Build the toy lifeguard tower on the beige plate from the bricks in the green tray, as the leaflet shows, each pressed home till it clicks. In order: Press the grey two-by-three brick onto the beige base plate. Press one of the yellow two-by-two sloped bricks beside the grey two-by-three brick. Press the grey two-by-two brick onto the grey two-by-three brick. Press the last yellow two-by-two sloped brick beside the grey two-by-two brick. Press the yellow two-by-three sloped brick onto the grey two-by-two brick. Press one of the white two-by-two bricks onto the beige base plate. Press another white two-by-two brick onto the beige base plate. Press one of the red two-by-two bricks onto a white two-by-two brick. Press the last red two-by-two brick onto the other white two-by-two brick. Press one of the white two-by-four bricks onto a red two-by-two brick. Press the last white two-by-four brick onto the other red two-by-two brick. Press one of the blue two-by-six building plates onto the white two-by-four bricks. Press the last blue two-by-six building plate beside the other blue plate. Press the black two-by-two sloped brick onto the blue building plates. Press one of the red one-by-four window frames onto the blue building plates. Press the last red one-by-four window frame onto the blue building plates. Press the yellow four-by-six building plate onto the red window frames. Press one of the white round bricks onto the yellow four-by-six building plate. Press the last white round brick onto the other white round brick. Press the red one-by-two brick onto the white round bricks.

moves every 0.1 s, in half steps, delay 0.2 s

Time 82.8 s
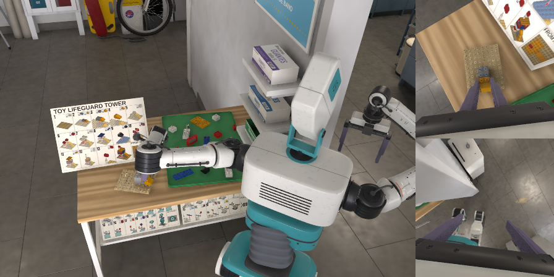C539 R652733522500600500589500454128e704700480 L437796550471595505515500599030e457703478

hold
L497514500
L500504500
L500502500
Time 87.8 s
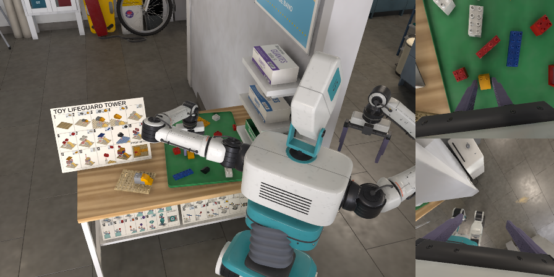C539 R652733522500600500589500454128e704700480 L487803597500600500598500518042e455714533

L501500498500500500460
L501500498500500500460
L500500500500500500460
hold
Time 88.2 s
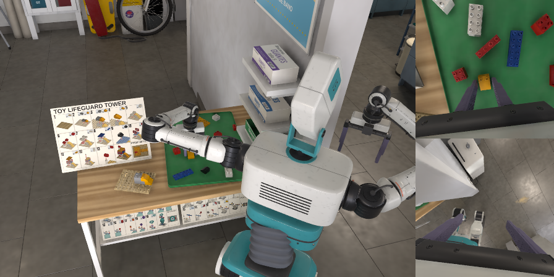C539 R652733522500600500589500454128e704700480 L487803597500600500598500518042e455714533

L500500500500500500462
hold
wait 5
L497490498
L492478494500496500500e495502486
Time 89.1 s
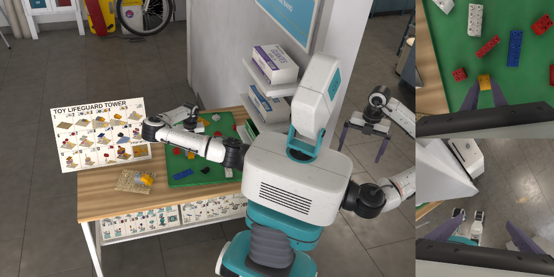C539 R652733522500600500589500454128e704700480 L487803597500600500598500518030e455714533

L477456481500484500500e488496462
L456438465500472500500
L434436444500458500500
L418446432500448500500
